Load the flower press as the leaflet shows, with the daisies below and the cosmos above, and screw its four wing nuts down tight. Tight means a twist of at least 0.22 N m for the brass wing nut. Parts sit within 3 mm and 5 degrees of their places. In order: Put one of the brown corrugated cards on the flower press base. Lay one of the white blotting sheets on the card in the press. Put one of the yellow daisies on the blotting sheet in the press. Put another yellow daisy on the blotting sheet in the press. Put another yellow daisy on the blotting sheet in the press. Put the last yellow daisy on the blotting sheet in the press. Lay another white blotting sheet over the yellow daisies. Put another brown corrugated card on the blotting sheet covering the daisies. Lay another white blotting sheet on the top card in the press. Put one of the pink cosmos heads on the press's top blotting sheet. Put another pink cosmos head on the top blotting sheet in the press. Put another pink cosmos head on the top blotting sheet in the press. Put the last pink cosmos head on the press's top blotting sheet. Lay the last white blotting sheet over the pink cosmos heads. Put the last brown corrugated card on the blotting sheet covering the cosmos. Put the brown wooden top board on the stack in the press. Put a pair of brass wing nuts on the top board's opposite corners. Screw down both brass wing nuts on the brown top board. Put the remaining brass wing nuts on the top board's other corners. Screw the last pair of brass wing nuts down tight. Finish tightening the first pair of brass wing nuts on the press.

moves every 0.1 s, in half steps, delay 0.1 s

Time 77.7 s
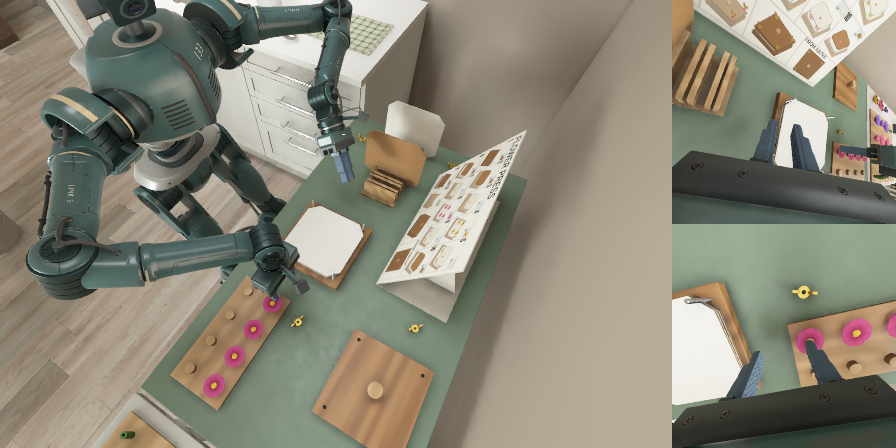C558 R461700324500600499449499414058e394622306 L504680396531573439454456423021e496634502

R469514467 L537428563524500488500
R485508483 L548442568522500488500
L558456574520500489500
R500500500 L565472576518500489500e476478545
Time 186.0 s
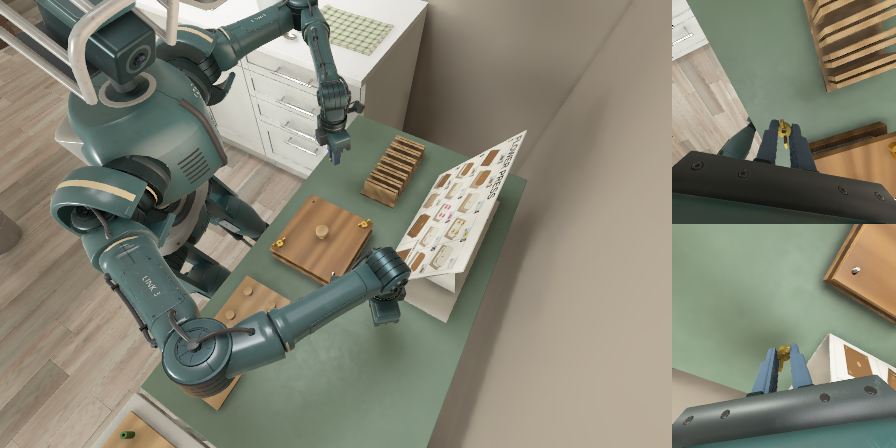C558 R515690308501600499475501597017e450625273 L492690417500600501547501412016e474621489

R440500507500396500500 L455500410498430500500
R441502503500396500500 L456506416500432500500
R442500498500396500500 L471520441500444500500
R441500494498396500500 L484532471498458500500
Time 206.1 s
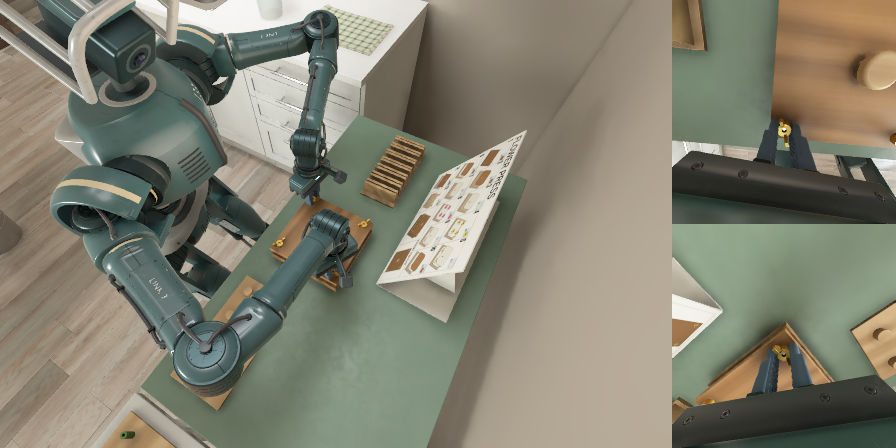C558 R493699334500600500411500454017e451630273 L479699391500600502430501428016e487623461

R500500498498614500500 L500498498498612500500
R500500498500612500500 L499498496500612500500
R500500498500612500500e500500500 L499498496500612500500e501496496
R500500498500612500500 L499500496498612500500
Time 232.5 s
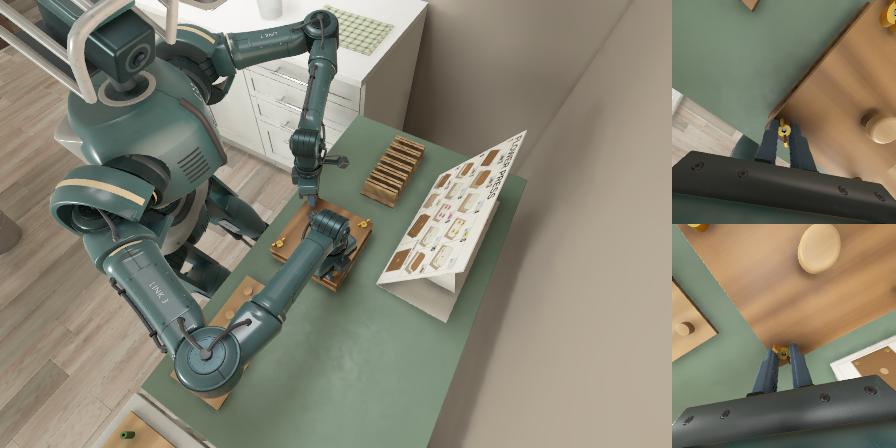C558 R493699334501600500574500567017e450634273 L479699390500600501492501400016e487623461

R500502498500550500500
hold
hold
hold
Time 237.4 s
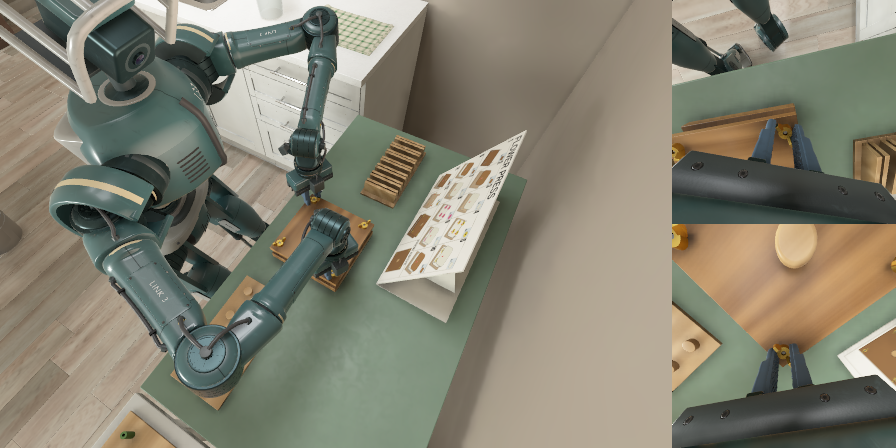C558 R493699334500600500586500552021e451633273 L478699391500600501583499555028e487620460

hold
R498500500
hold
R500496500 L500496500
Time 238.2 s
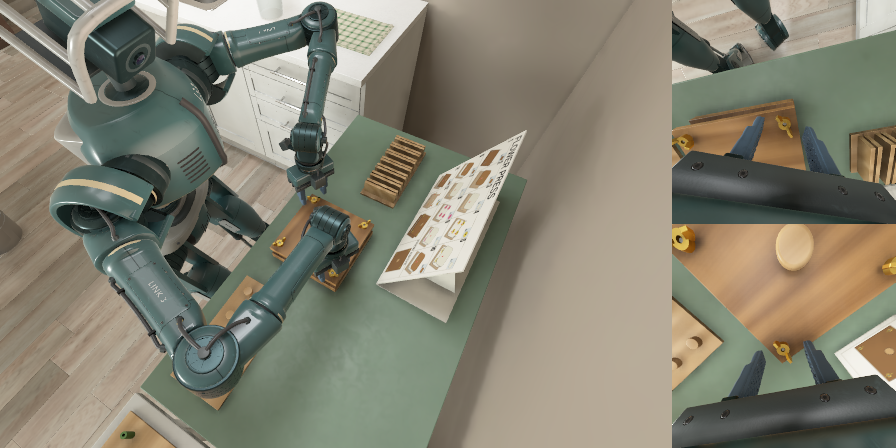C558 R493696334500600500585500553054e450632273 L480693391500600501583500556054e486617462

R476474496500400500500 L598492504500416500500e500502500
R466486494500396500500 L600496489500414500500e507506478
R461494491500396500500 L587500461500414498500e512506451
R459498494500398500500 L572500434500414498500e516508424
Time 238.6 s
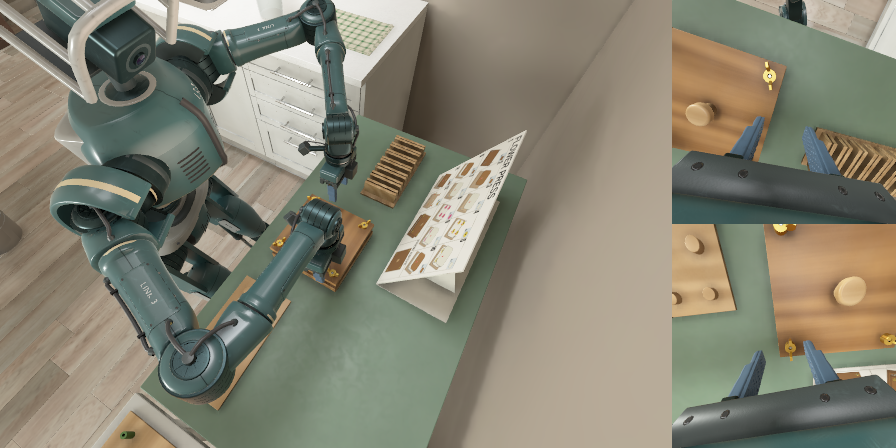C558 R488690333501600500532500595054e447629270 L499690391499600501539499592054e486616461

R460500496500398500500 L555500416500414500500e513508406
R460500498500396500500 L537504412500416500500e508506401
R459500500500396500500 L522518432500432498500e504514425
R460500504500396500500 L511530460500450498500
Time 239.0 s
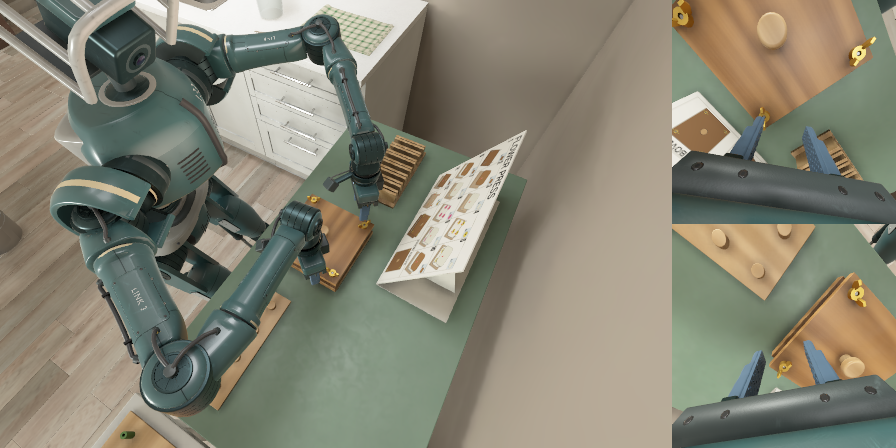C558 R479690332501600500456500590054e443629266 L512690375499600501476498597054e488617443

R462500512498396500500 L504524483500474498500
R463500516498396500500 L500508494500492498500
R464500520500396500500e507496504
R467500523500398502500e508490508
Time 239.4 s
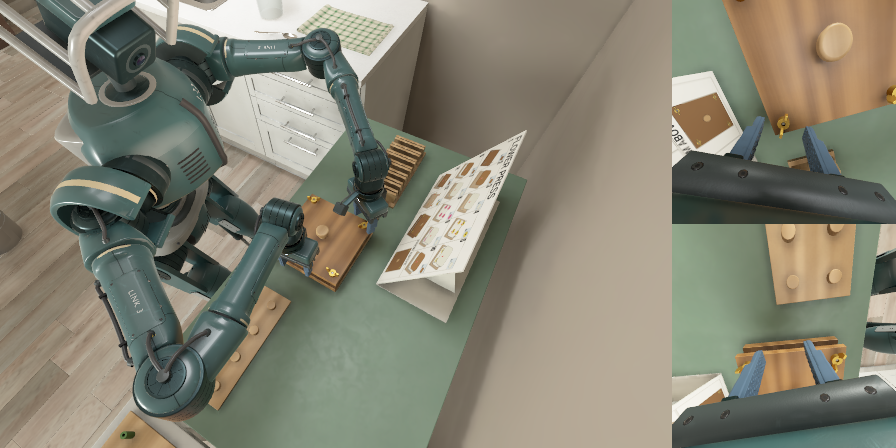C558 R471689334501600499406501533054e442629266 L513694370500600501454499589054e488620437

R472500528500398500500
R475502531500396500500
R478500535500396500500
R480500536500396500500 L500500500
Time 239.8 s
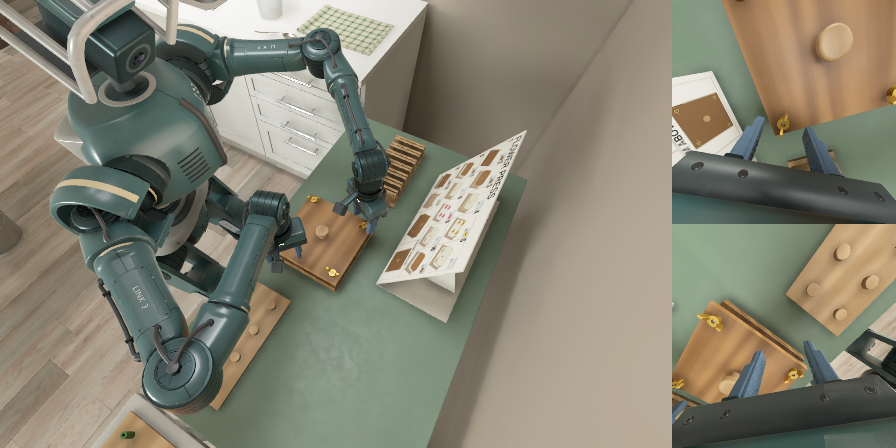C558 R464690340501600500410501457054e445628268 L513694370500600501454499589054e488620437

R485500537500396500500e533494531
R487500538500398500500e536492534
R487502538500398500500e536494536 Le500496498
R487506536500400500500
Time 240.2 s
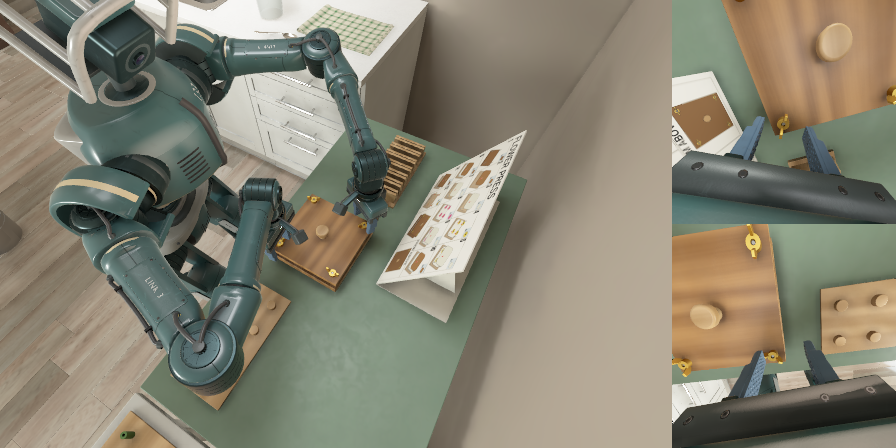C558 R461689348501600500466500406054e452627274 L513694370500600501454499589054e488620437

R490518525500418500500
R496524516500442500500
R498518507500468500500
hold
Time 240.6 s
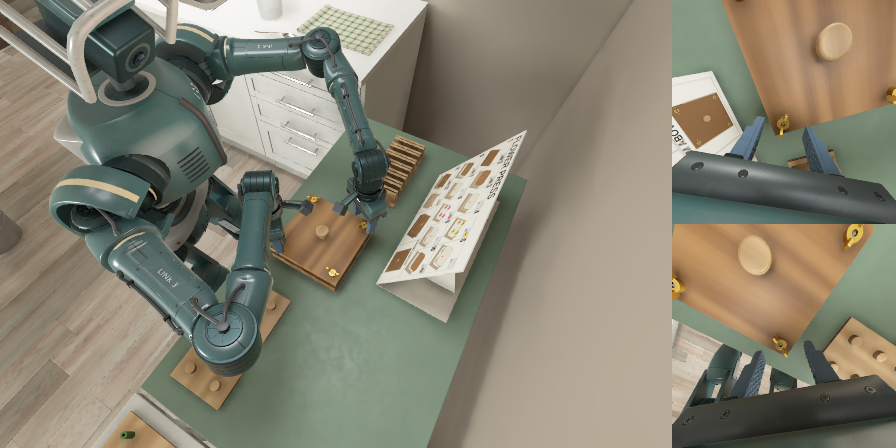C558 R459693354501600500526500403054e457629280 L513694370500600501454499589054e488620437

hold
hold
R500512502 L502518500
R500524502 L502534501500500500460
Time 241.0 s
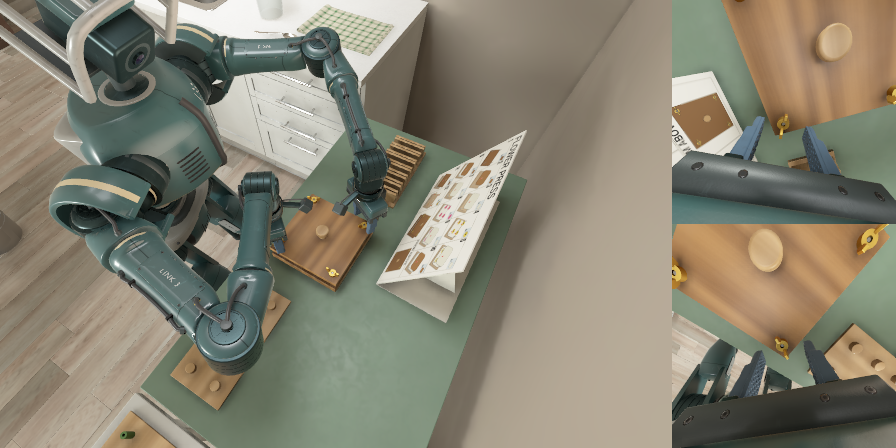C558 R459693355501600500530500405054e458629280 L513694370500600501454499589054e488620437

R500526502 L502528501500500500460
R501520504 L502508500500500500463
R500512502 L500500500
hold
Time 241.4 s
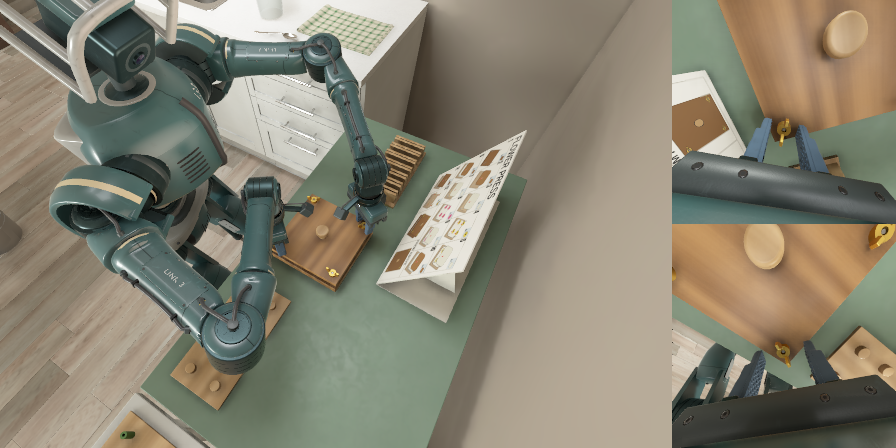C558 R459698355501600500530500405054e458632281 L514699370500600501454499589030e489623436

hold
R500500500500498502460
R500500500500498502460
R500500500500500500463 L500500500500500500493
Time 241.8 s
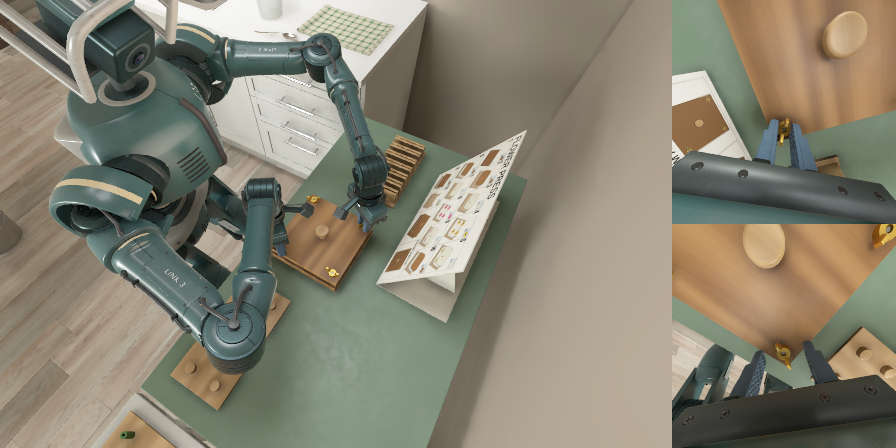C558 R459699355500600500531500405048e458633281 L514699370500600501454499589018e489623436

hold
hold
hold
hold
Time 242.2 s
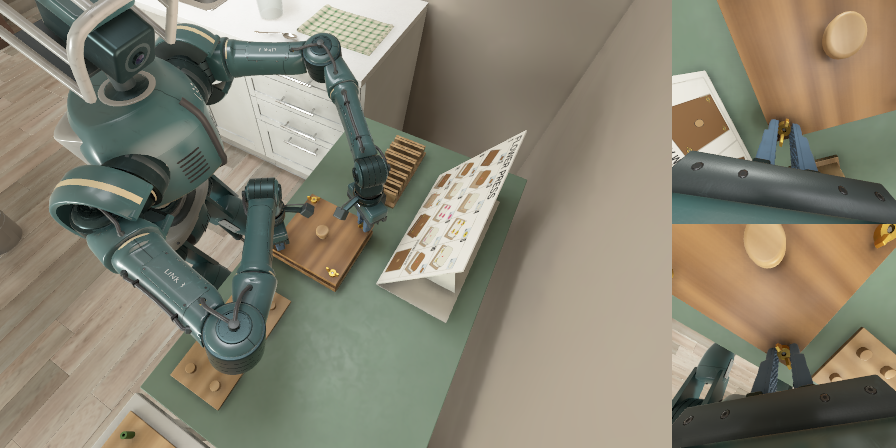C558 R459699355500600500531500405017e458633281 L514699370500600501454499589017e489623436

hold
R500500500500500500493
R500500500500500500504
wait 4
R502500500500546500490
R502500500500590500500
R500500500498608500500e500510502
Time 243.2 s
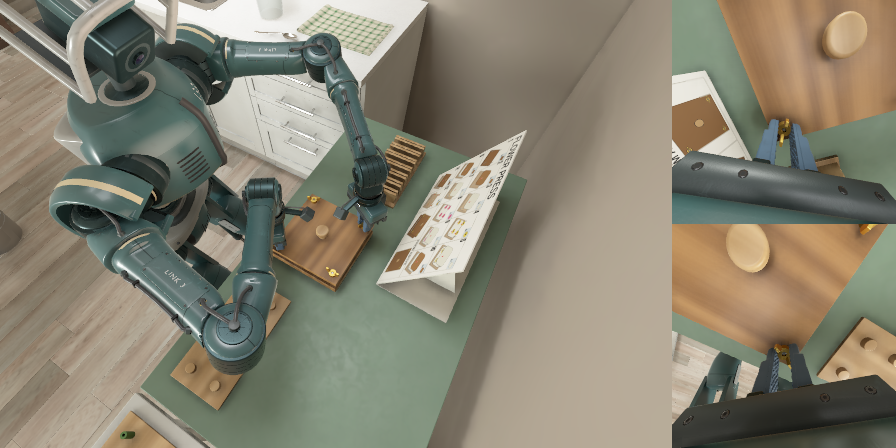C558 R459699355500600500508500400016e458633281 L514699370500600501454499589017e489623436

R500500500500608500500
R500500500500608500500
R500500500500610500500
R500500500500610500500e498512500
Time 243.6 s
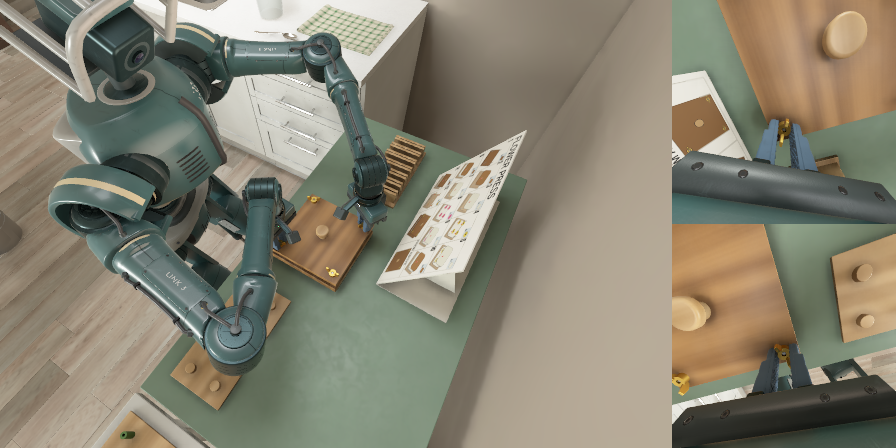C558 R459699355500600500434500425016e457636281 L514699370500600501454499589017e489622436

R500500500500608500500
R500500500500608500500
R500500500500608500500
R500500500500610500500
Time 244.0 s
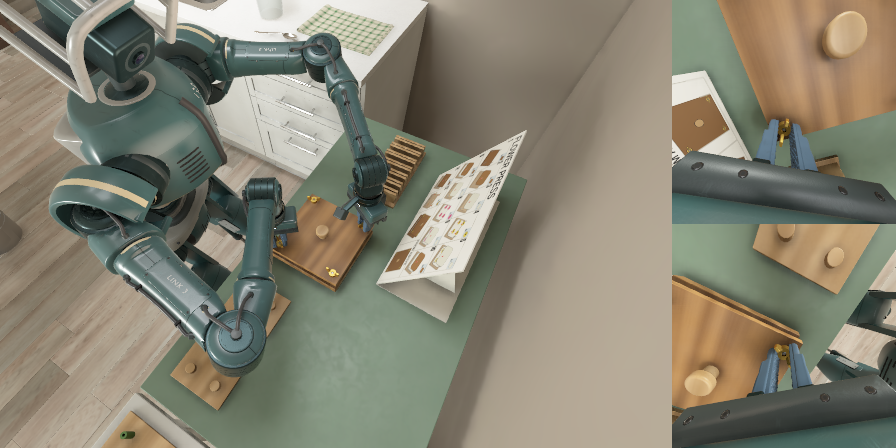C558 R459699355500600500400500497016e457639280 L514699370500600501454499589017e489623436

R500498500500610500500e498510499
R500498500500608500500
R500498500500608500500
R500498500500610500500
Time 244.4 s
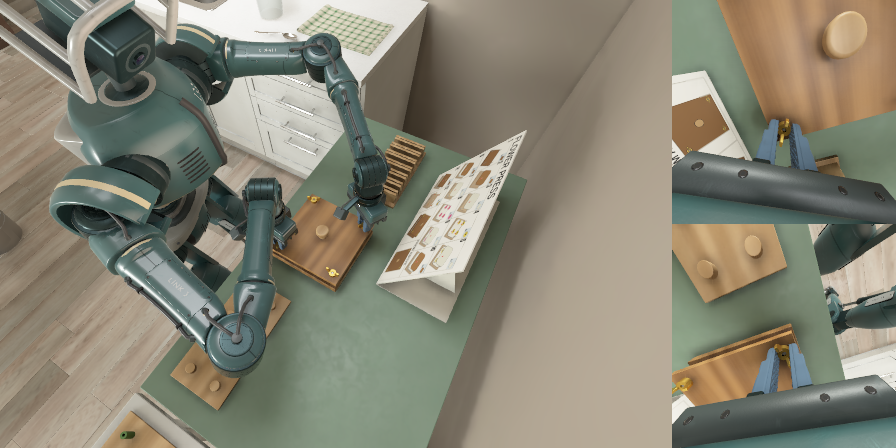C558 R459699355500600500429500571016e456642280 L514699370500600501454499589017e489623436

R500498500500610500500
R500498500500608500500
R502498500500600500500e498508500
R502498500500564500500
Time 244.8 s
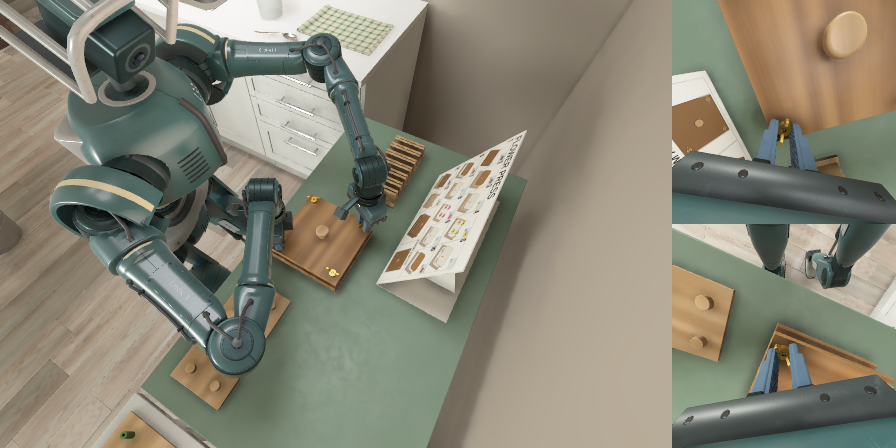C558 R459699355500600500502500600016e455647280 L514699370500600501454499589017e489623436

hold
R500498500500506500500
hold
hold
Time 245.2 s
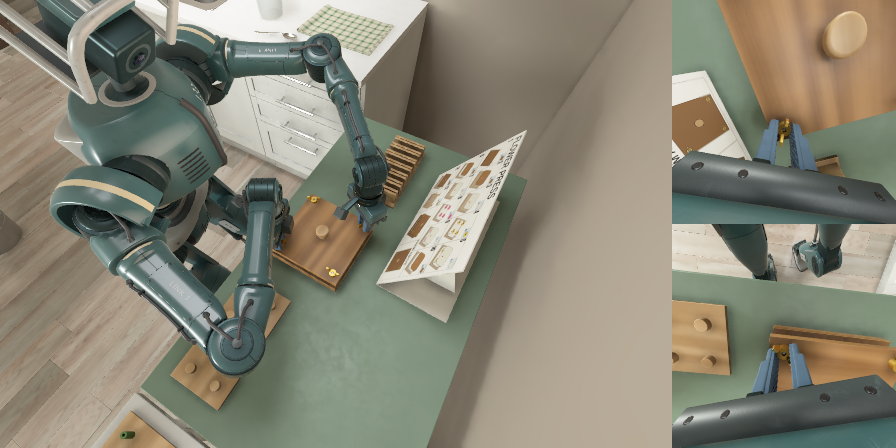C558 R459699355500600500521500598017e455647280 L514699370500600501454499589017e489623436

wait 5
R500496500500534500500
R500496500500562500500
R502498500500550500491
R503498497500526500490
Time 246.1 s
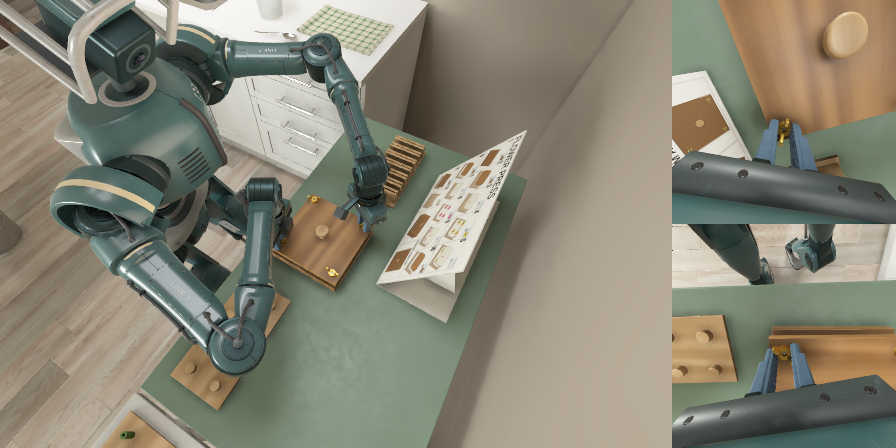C558 R458699356500600500539500592022e455648281 L514699370500600501454499589017e489623436

R505498497500514500490
R505498497500510498490
R505498497500510498490
hold
hold
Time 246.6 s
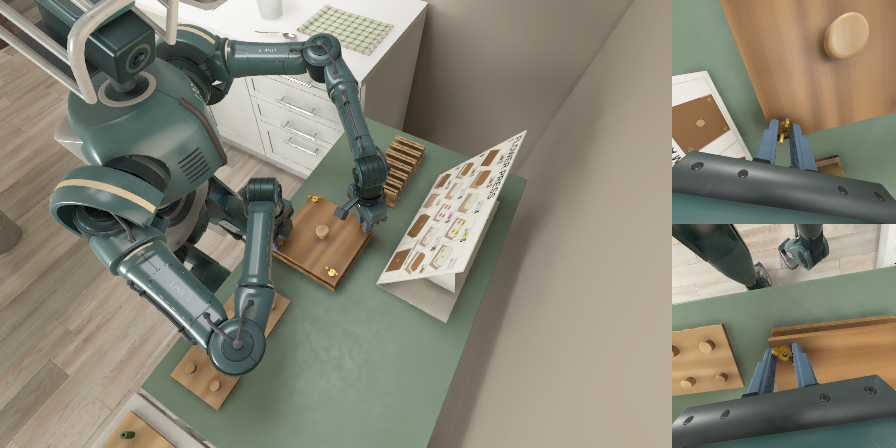C558 R458699356499600501545500589024e455649281 L514699370501600501454500589017e489623436

R505498497498510499530 L499500502500500502537
hold
hold
hold
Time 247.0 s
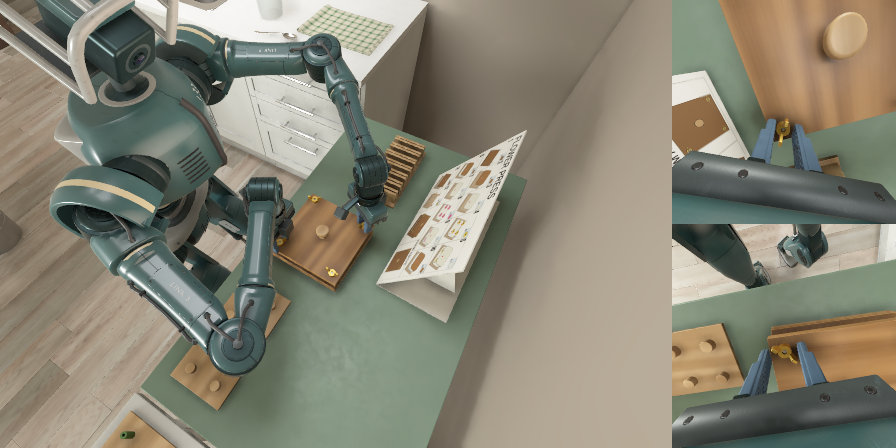C558 R459699355500600500548500588041e455649281 L514699370500600501454499589029e489623437

hold
hold
hold
hold
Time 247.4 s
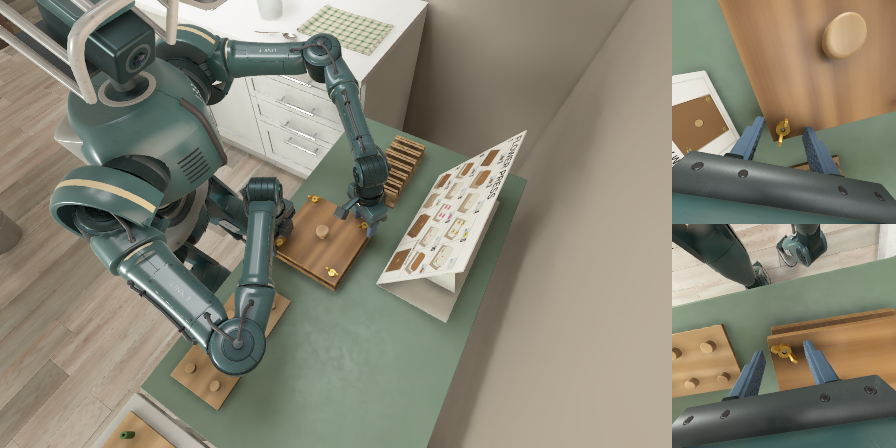C558 R459699355500600500549500587054e455649281 L514699370500600501454499589054e489623437

R500484500 L500486500
R500460498 L500460500
R499440488500506500500 L499438513500498500500
R500432467500520500500 L497432538
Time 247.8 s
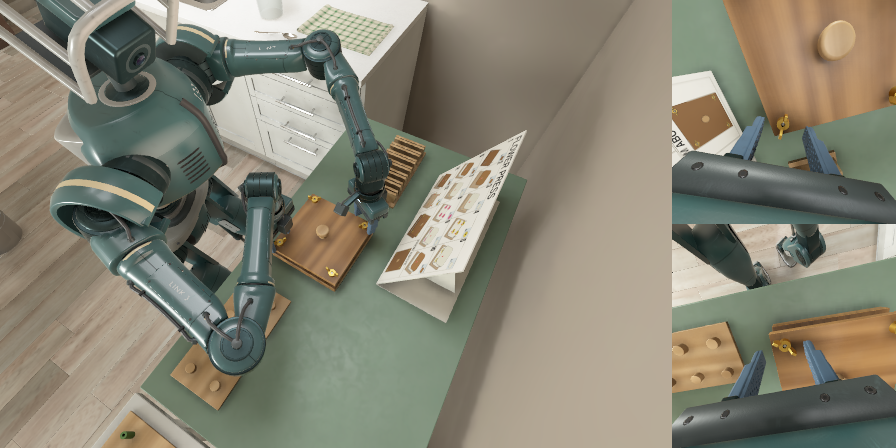C558 R459693355500600500550500587054e455647281 L514694370500600501454499589054e488621437

R502444442500530500500 L493446564500496500500e494460566
R503472421500532500500 L492474582500496500500e492474581
R503492408500532500500 L491494593500496500500e488488590
R504500404500532500500 L492500597500496500500e482492591
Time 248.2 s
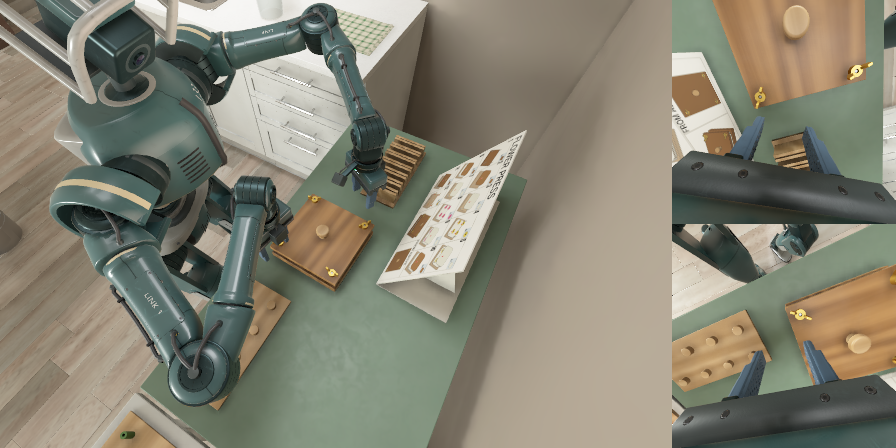C558 R459684341501600500567500574054e447640270 L512685385500600501452499587054e487614450

R504500404498532500500 L490500598500496502500e477492586
R503500406498532500500 L490502598502496501500
R504500417500530500500 L493500584502496500500
R502500435500522500500 L494500566
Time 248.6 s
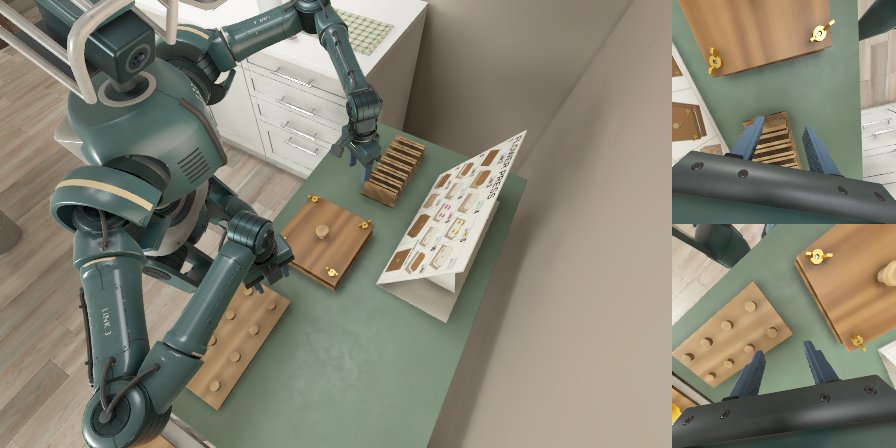C558 R460684320500600500583500556054e424636257 L510685406500600501449499586054e482612470

R502500460500514500500 L496500542500498502500
R502500483 L499502519
hold
hold
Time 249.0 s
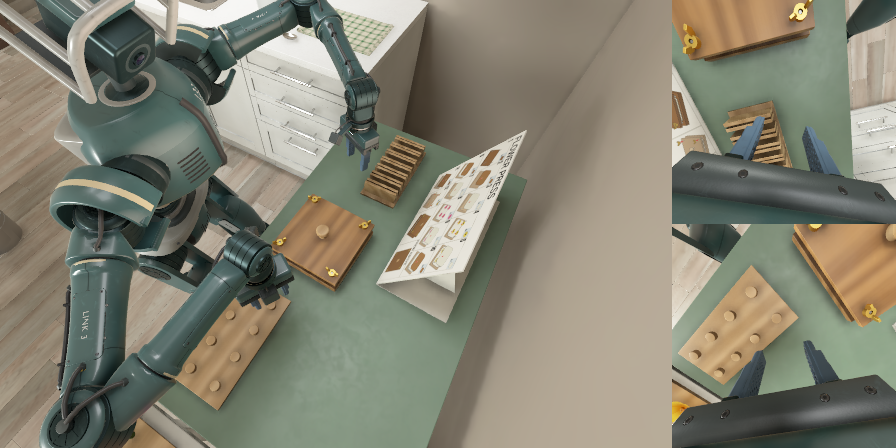C558 R460683313500600500587500548054e414634254 L509685413500600501448499585054e479613479

hold
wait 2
R500502500
hold
hold
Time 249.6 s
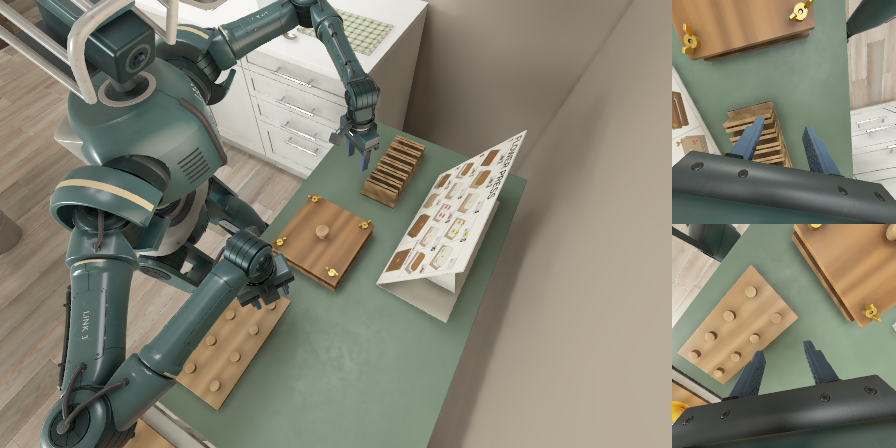C558 R460684313500600500587500549054e414634254 L509685413499600501448499585054e479613478

hold
hold
hold
hold
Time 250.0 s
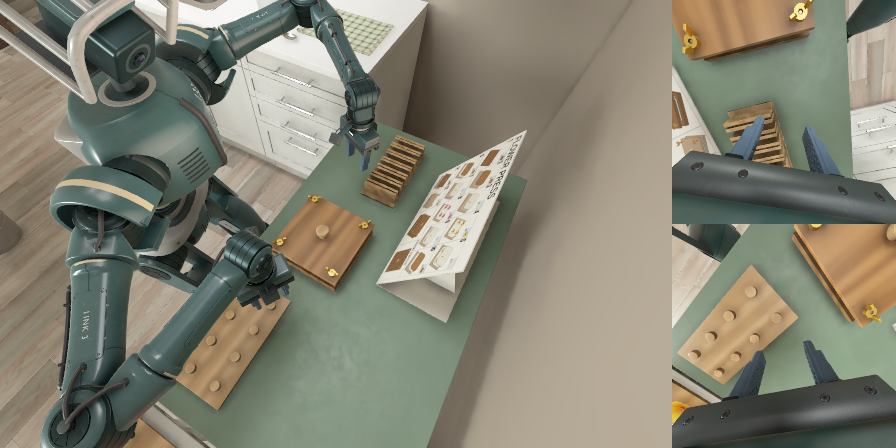C558 R460684313500600500587500549054e414634254 L509685413499600501448499585054e479613478

hold
hold
hold
hold
